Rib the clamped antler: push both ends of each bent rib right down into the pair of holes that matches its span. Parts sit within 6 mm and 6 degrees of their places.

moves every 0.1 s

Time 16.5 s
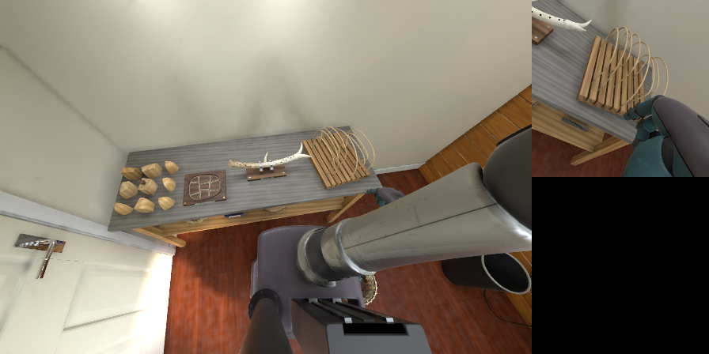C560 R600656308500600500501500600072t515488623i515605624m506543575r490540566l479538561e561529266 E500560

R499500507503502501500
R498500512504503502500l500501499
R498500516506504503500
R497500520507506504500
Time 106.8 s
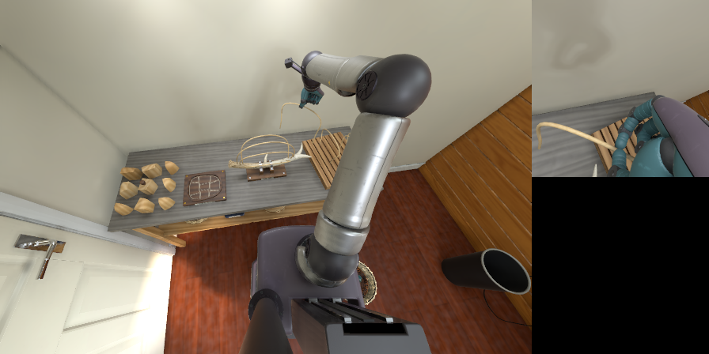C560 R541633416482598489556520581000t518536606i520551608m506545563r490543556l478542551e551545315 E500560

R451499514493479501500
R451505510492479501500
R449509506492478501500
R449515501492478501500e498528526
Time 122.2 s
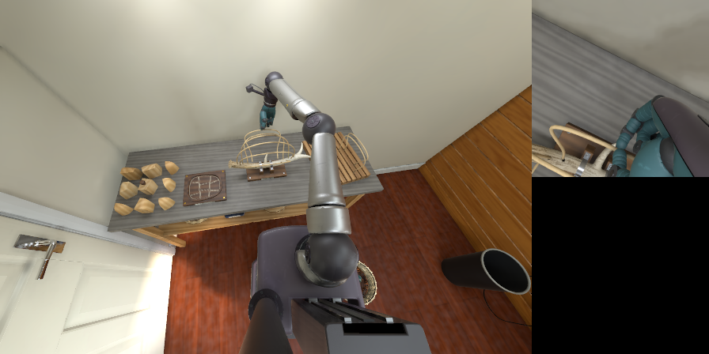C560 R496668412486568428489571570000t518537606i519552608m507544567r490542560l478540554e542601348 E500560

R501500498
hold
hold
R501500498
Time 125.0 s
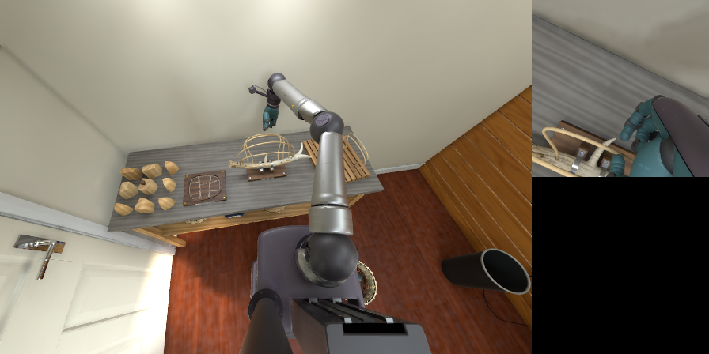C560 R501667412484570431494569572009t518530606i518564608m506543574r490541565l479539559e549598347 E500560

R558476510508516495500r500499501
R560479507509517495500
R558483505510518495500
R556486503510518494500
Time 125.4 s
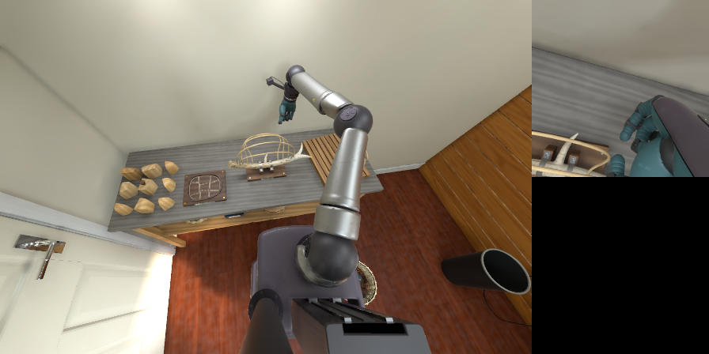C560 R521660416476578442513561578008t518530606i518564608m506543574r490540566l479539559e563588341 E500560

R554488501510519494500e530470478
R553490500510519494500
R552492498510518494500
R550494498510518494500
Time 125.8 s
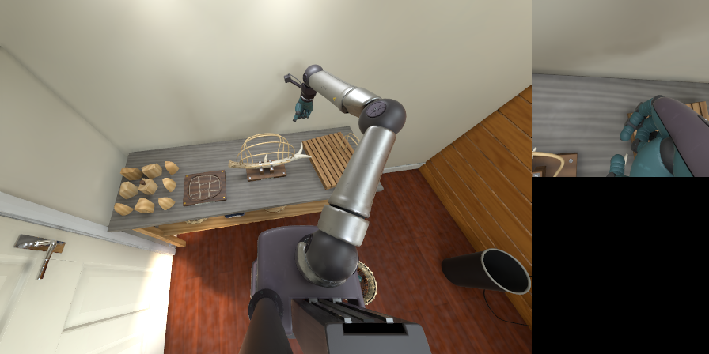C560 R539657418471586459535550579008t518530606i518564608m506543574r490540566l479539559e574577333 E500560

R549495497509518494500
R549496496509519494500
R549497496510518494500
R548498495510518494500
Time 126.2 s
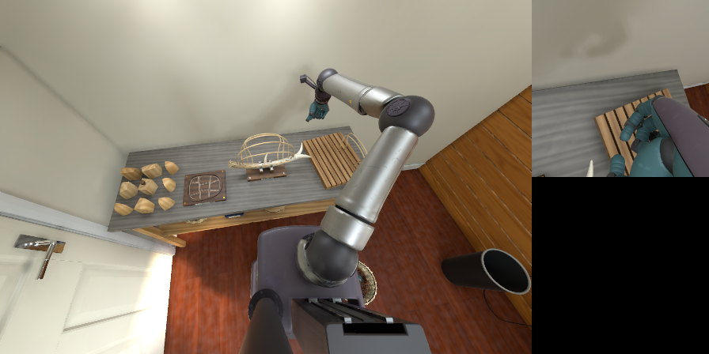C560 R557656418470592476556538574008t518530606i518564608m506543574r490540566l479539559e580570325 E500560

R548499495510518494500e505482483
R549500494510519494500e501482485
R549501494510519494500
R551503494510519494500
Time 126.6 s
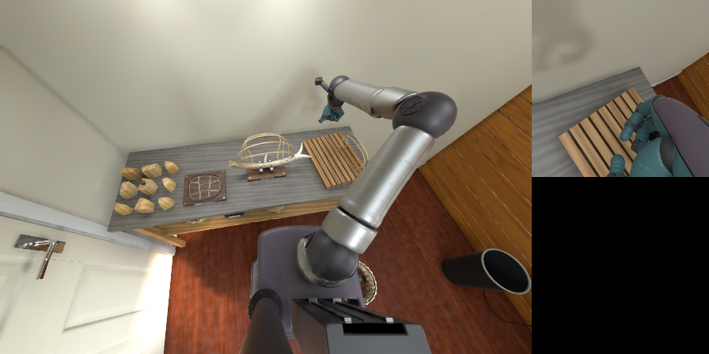C560 R574656417473596494573525563008t518530606i518564608m506543574r490540566l479539559e581564320 E500560

R552505494509518494500
R554508494509518494500
R556510494509518494500
R556514494509518494500
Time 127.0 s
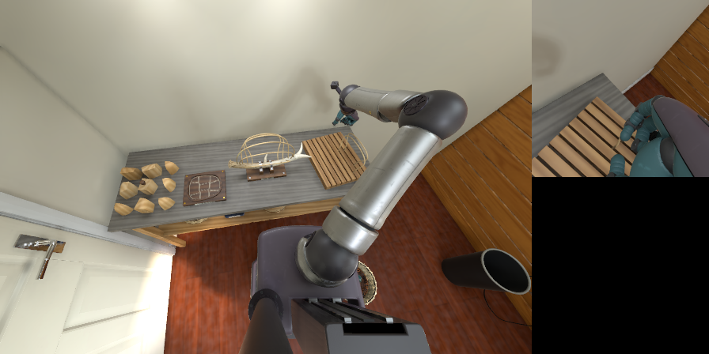C560 R593659416480597510587513547008t518530606i518564608m506543574r490540566l479539559e582562317 E500560

R554518495509516495500
R546519495507513495500
R536517496506510496500
R523512497
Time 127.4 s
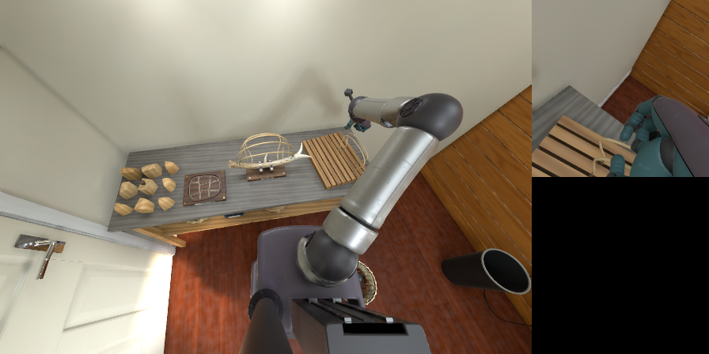C560 R610665415488597522594504532008t518530606i518564608m506543574r490540566l479539559e582564319 E500560

R512506498502503499500
hold
hold
R499499499
hold
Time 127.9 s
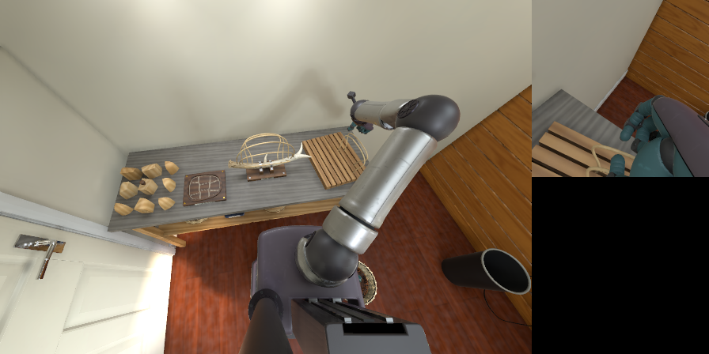C560 R614667415490597524595503530008t518530606i518564608m506543574r490540566l479539559e583566320 E500560

hold
hold
R499499499
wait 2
R499499499 B496499500
B483497500
B468495500
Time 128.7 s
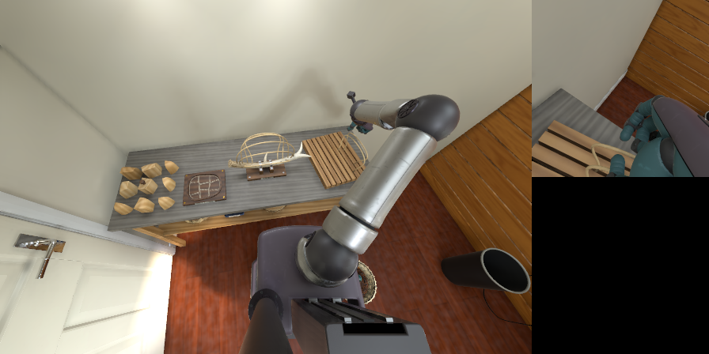C560 R613667414490597523595503530008t518530606i518564608m506543574r490540566l479539559e583565318 E500560

B457493500
B457493500
B468495500
B486498500
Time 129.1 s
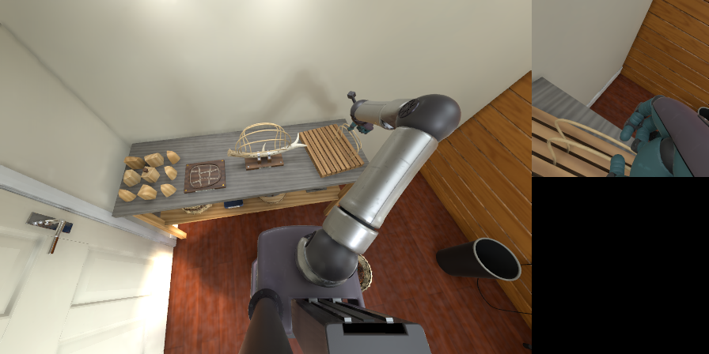C560 R613666415490597524595503530008t518530606i518564608m506543574r490540566l479539559e583565322 E500560

hold
hold
hold
hold
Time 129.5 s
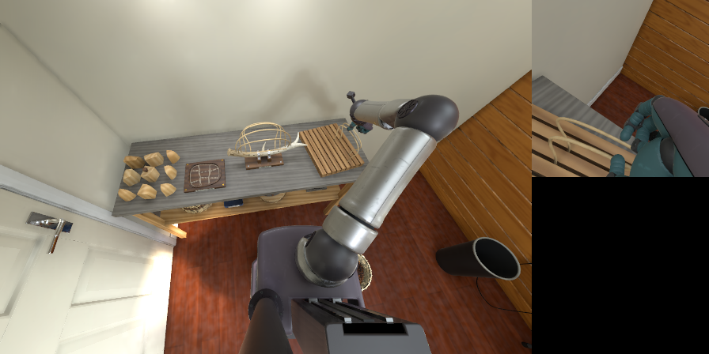C560 R613667415490597523595503530008t518530606i518564608m506543574r490540566l479539559e583566319 E500560

R500497496
hold
hold
hold
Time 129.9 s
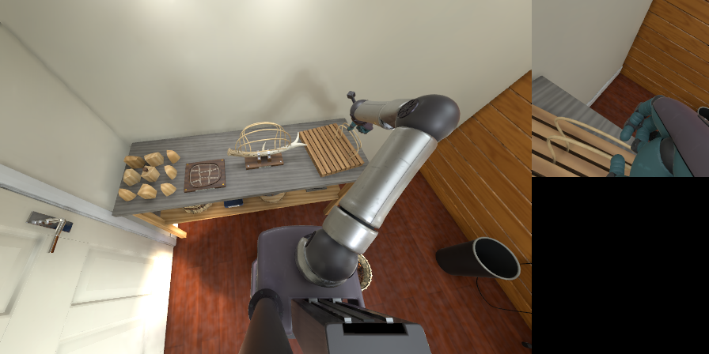C560 R613667415490597524595503530008t518530606i518564608m506543574r490540566l479539559e583565320 E500560

R499506499
R498512499
R498518499
R497518499501500501500
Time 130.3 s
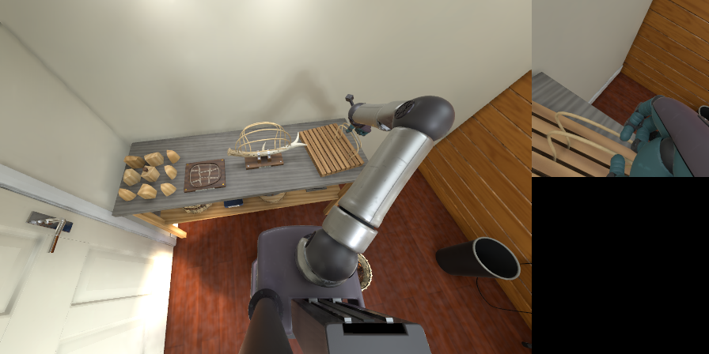C560 R613671415490597523595503530008t518530606i518564608m506543574r490540566l479539559e583567321 E500560

R497516498
R497514498
R498509498
hold
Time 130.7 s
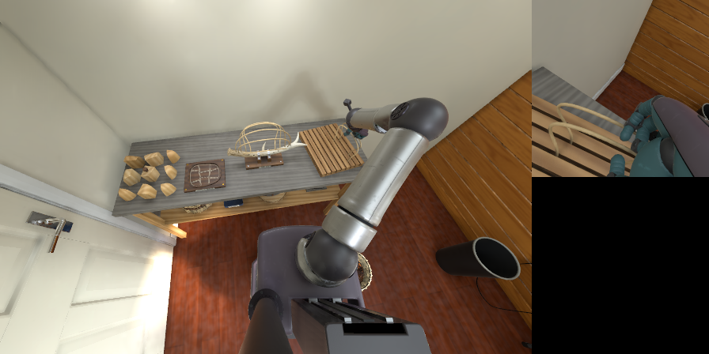C560 R612676414489596524595504530008t518530606i518564608m506543574r490540566l479539559e583570323 E500560

R499500499
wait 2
Rt500505501i501495500
hold
Rt500504500i501494500
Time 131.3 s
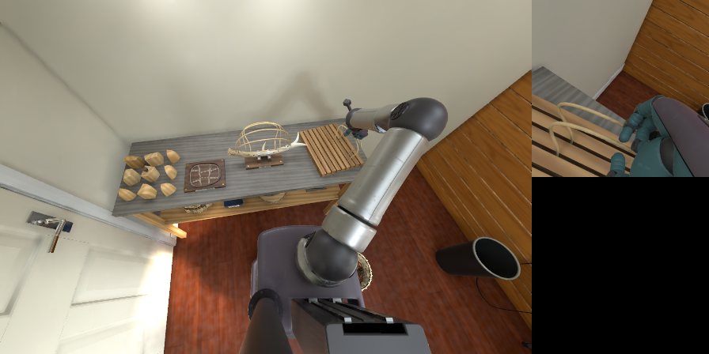C560 R612676414489596524595504530004t518533607i518561608m506543574r490540566l479539559e583570323 E500560

Ri500494500
Rt500501500i500494500
Rt500497500i501494500
Rt500499500i500498499
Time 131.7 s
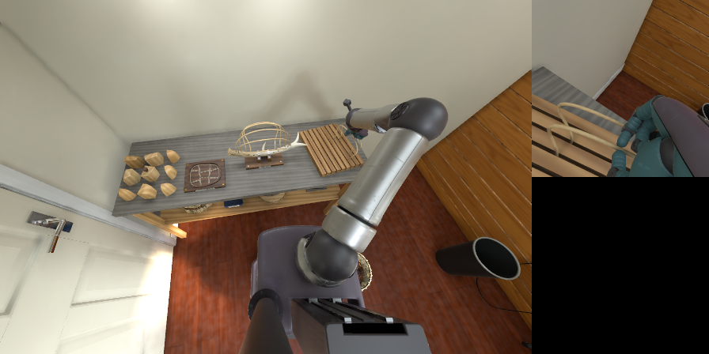C560 R612676414489596524595504530000t518535607i519554609m506543574r490540566l479539559e583570323 E500560

Rt500502498i501496497m500500499r500500499l500500499
Rt500504500i500498499m500500501r500500501l501500500
Rt500505500i500498500
R500494499t500500501i500501500m500500501r500500501l500500501
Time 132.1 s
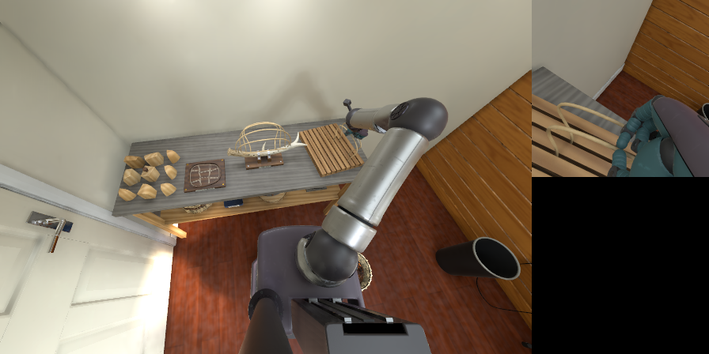C560 R612676414489596524595504530000t518537606i519552608m506543574r490540566l479539559e583570323 E500560

R500487499t500501499i500498499m500500499r500500499l500500499
R500479499t500502498i501496498m500500497r500500497l500500497
R500475499t501504497i501495498
R500475499i501496498m500500497r500500497
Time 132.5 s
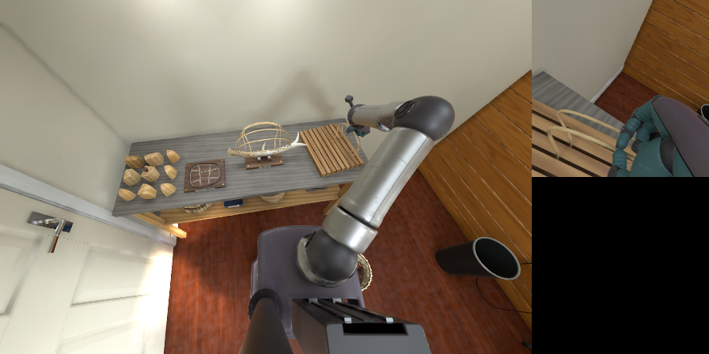C560 R612670414489596524595503530000t518537606i519552607m506543572r490540564l479539557e583567321 E500560

R500476499t500503499i500498499m500500497r500500497l501501498
R500481499m500500497
Rt500502500r500501498l500501498
Rm500501499
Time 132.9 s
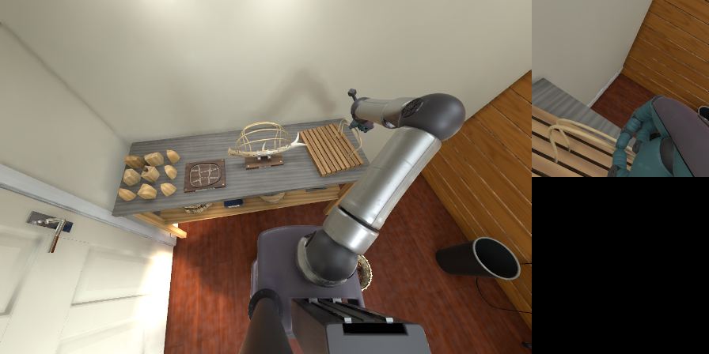C560 R613663414489596524595504530000t518537606i519552608m506543569r490541561l479540555e583564318 E500560

hold
hold
R492497489501498499500
R483494478503495497500
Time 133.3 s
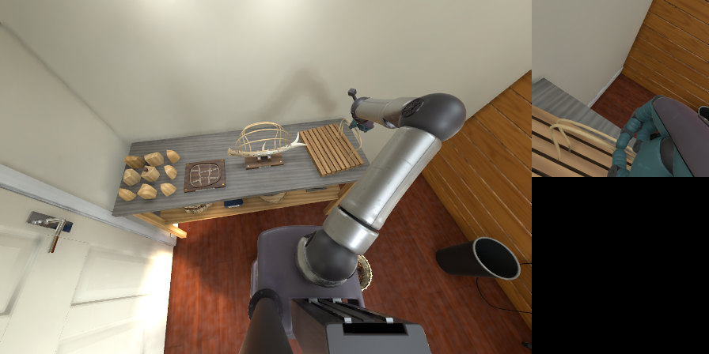C560 R612663414489596524595503530000t518537606i519552608m506544568r490541560l479540554e583563317 E500560

R473492464506491495500
R467493457508487495500
R466496455509486495500
R466498457508486496500e494477474
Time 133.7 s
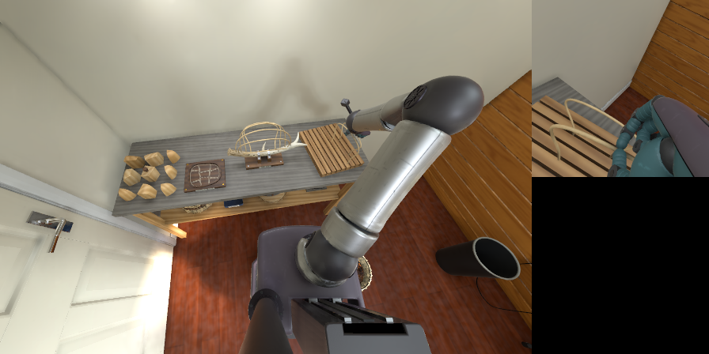C560 R602661401491595531590494543000t518537606i519552608m506544568r490541560l479540554e574550311 E500560

R467500460508486495500e514487470
R466500460509485495500e528494467
R463499461511482494500i501497498
R460499462512481494500t500503499i501496498m500500499r499500499
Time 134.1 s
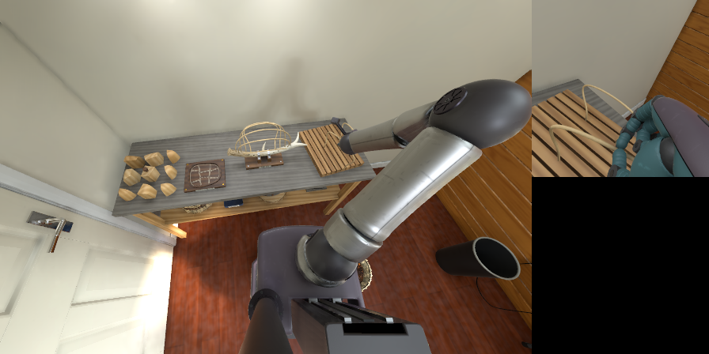C560 R590661387491592539581483557000t518537606i519552608m506544568r490541560l479540554e580547300 E500560

R459500464512481493500i501496497m500500498r499501498l500500499
R458502467512481493500t500504498i501495497m500500497l500501498
R457503469512481493500m500500497r500501498
R457503472512481494500r500501498l500501498
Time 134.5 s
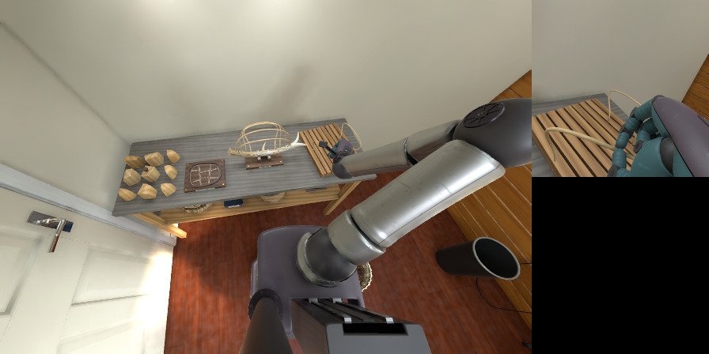C560 R576662376489586549564468570000t518537606i520552608m506544565r490542558l478541553e589550295 E500560

R456504475512481494500m500501498r500501498e525526506
R455505479512481494500e524530513
R453506482512481493500e521534520
R452507485511481493500e515536525
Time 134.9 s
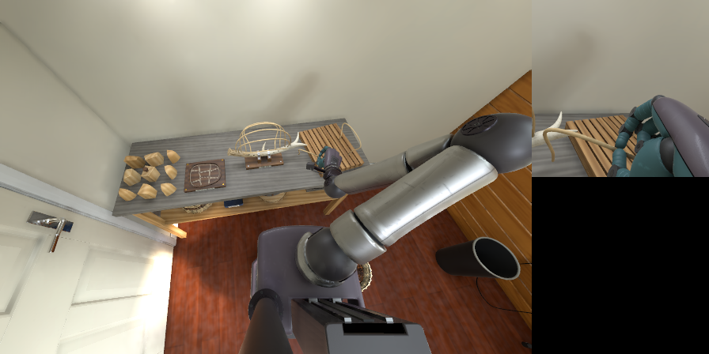C560 R560663369483580558544453577000t518537606i520552608m506545563r490543557l478542551e597559299 E500560

R450507489511482493500
R450507493511482493500
R448507495512482494500t500503499i500496497
R446506497512481493500t500501500i500497498m500499501r500500501l501500501
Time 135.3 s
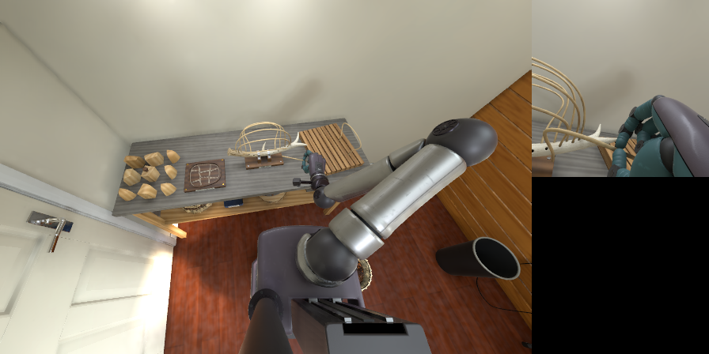C560 R542665366477573564522440577000t518537606i520552608m506545563r490543557l478542551e598572310 E500560

R444505499512481493500m500499503r500499502l501499502
R441504500511481493500r500499503e481531537
R439504501511482494500t500502499m500500503l500499502
R440504503510484494500
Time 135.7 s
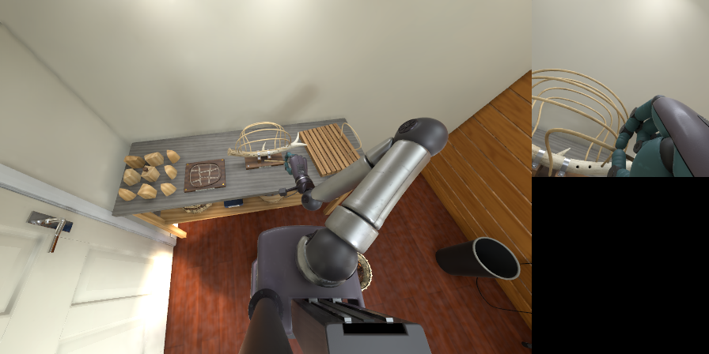C560 R521667366467566567499429570000t518536607i520551608m506544566r490542559l479541553e593583324 E500560

R446503505509486495500
R456503507506490496500
R470502506504493498500
R484502504
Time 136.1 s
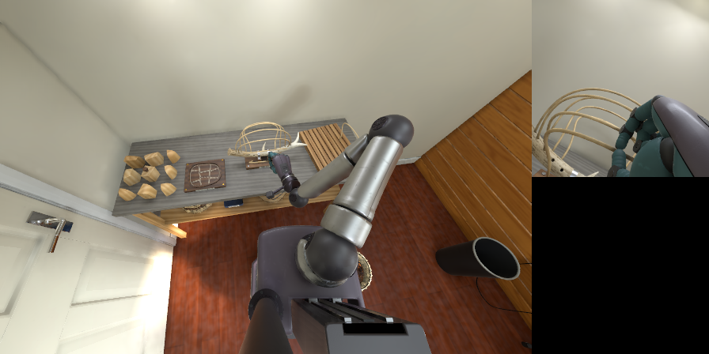C560 R504668368462563568486423563000t518536607i520551608m506544567r490542560l478540554e583589333 E500560

hold
hold
R500499499
hold
R500499499501500500500
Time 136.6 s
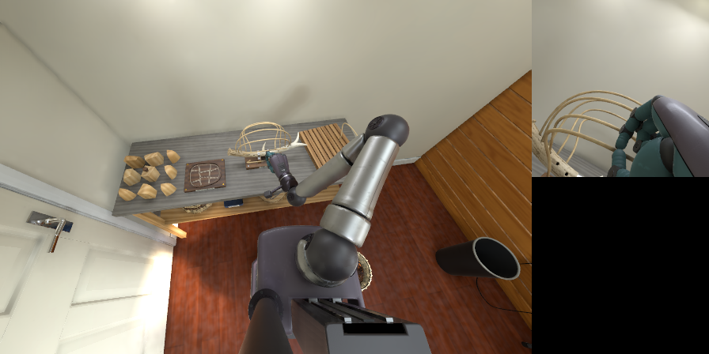C560 R502668369461562568485423562000t518536607i520551608m506544567r490542560l478540554e582590334 E500560

R501500499504500500500
R501502499506500501500
R501503500507500502500
R501503500507499502500
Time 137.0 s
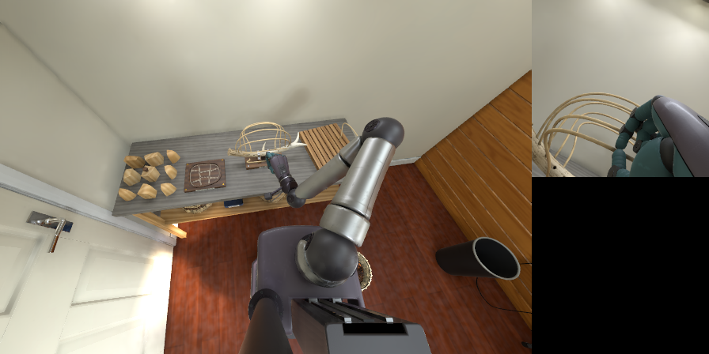C560 R503669370460557572486419557000t518536607i520551608m506544567r490542560l478540554e582593335 E500560

R501502500508499502500
R501502500508500502500
R501502500507500502500
R501502499506500502500
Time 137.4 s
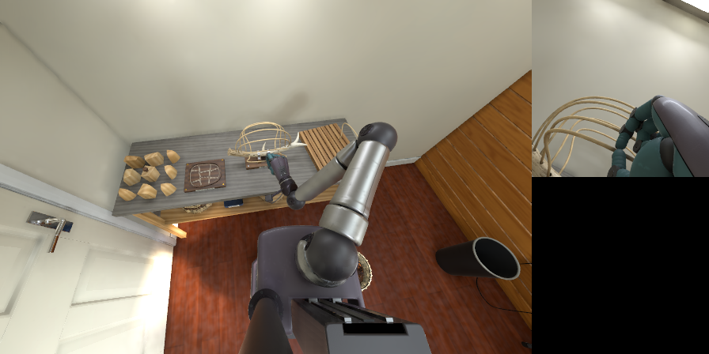C560 R503669370458549576488414549000t518536607i520551608m506544567r490542560l478540554e582599337 E500560

hold
hold
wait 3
R501500500
hold
